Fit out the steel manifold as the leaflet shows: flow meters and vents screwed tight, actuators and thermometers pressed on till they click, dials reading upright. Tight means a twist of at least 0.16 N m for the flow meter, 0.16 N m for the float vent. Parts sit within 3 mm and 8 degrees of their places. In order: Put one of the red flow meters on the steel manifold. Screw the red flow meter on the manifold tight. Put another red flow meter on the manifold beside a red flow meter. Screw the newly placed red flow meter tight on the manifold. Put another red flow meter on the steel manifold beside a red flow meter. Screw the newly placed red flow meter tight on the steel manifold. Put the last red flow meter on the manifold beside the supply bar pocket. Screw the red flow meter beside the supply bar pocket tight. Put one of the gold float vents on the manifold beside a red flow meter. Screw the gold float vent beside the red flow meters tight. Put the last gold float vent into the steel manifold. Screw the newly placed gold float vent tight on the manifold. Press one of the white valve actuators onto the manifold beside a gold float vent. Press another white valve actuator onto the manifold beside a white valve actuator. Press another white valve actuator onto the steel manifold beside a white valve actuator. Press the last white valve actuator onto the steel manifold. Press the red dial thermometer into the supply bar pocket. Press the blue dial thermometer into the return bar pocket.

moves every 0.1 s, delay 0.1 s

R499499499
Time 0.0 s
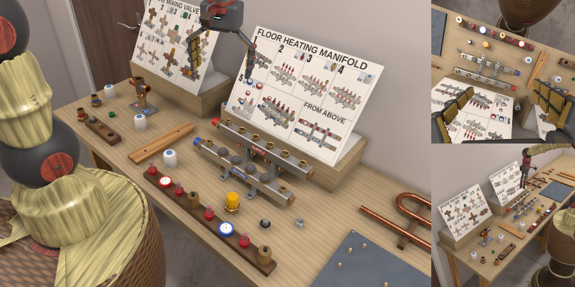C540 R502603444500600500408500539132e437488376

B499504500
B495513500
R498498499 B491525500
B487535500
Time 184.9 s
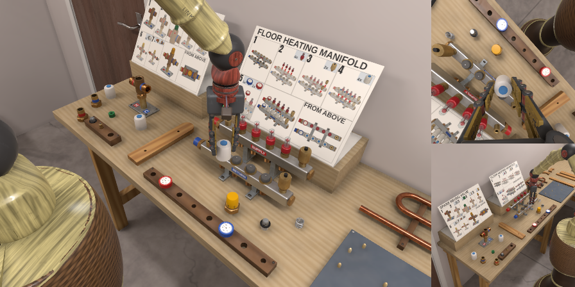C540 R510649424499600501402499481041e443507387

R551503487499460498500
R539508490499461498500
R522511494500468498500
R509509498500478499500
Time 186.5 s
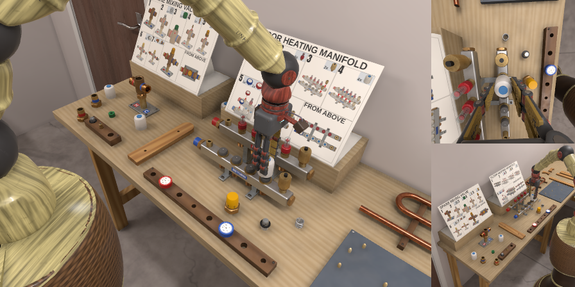C540 R533656414500600500431500428041e458517386

R499505499
R498506500
R498506500
R499505499
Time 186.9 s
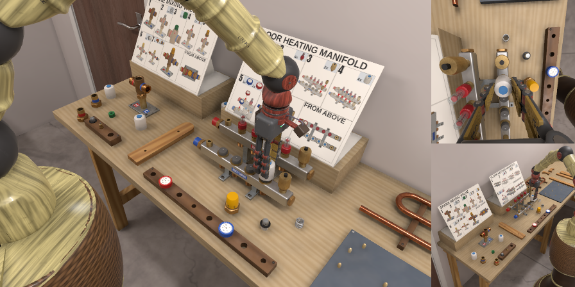C540 R533658414500600500431500428041e459518386

R499506499
R499508499
R498511499
R499511499
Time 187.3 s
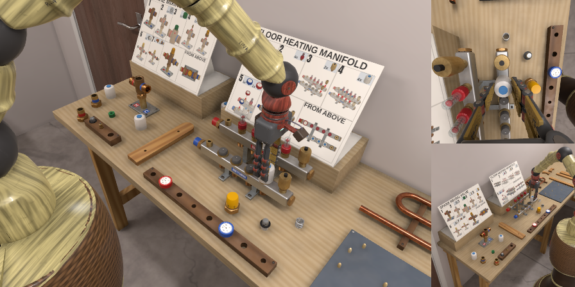C540 R533661414500600500431500428041e461520387

R498514499
hold
hold
R499507499
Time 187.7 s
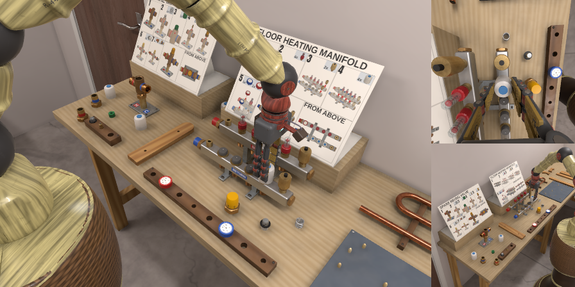C540 R533661414500600500431500428041e462521387

R499500499
R499497499
R499494499
hold
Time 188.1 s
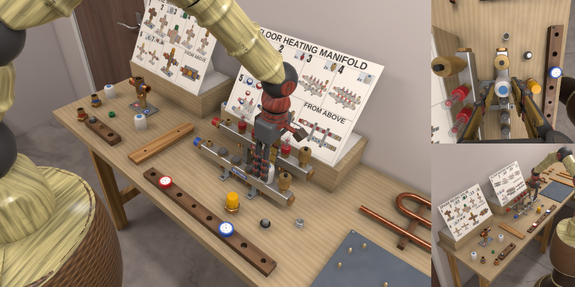C540 R533661414500600500431500428041e461520387

hold
R499497499500499500513
R499499499
hold
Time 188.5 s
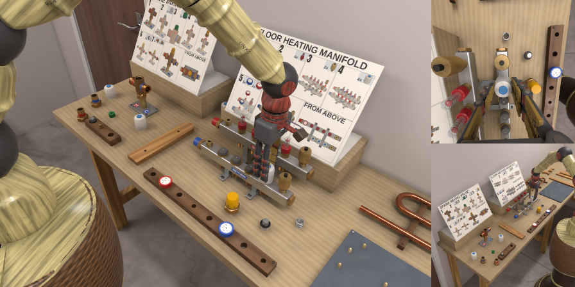C540 R533661414500600500431500428041e461520386

hold
R498500499500500500500
hold
hold
